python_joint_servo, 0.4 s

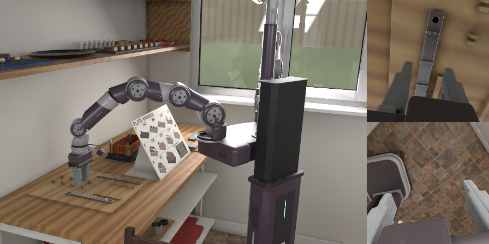R joints 47 14 14 108 0 44 -47, 304 -451 236, 0 0 -100, 0 -100 0, 94. L joints 60 62 7 63 0 49 -31, 324 646 79, 0 0 -100, 49 -87 0, 42. Torso joints 730. Base. Camera -1036 1249 717, 74 -62 -26, -63 -77 2
right.servo_j([0.824, 0.246, 0.252, 1.877, 0.000, 0.768, -0.824])
right.gripper.move(0.094)
left.servo_j([1.047, 1.075, 0.118, 1.096, -0.003, 0.851, -0.535])
left.gripper.move(0.042)
torso.move(0.730)
base.move(0.000, 0.000, 0.000)

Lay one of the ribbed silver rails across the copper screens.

left.servo_j([1.048, 1.172, 0.133, 1.038, -0.004, 0.797, -0.535])
left.gripper.move(0.037)
